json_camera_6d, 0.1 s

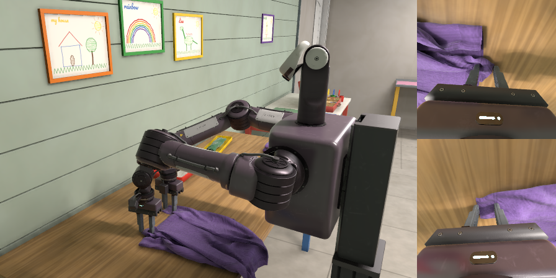R -159 278 1387, 0 95 31, 86 16 -49, 34. L -225 327 1229, 0 95 30, -95 -10 31, 32. Base. Camera 1486, 0 -95 -31
{"right": {"position": [-0.159, 0.278, 1.387], "rotation": [0.517, -0.261, 0.815, 0.856, 0.159, -0.492], "gripper": 0.034}, "left": {"position": [-0.225, 0.327, 1.229], "rotation": [-0.326, 0.287, -0.901, -0.945, -0.102, 0.310], "gripper": 0.032}, "base": [0.000, 0.000, 0.000]}

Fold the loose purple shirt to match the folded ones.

{"right": {"position": [-0.159, 0.278, 1.387], "rotation": [0.518, -0.261, 0.815, 0.856, 0.160, -0.492], "gripper": 0.034}, "left": {"position": [-0.225, 0.326, 1.230], "rotation": [-0.326, 0.287, -0.901, -0.945, -0.101, 0.310], "gripper": 0.028}, "base": [0.000, 0.000, 0.000]}
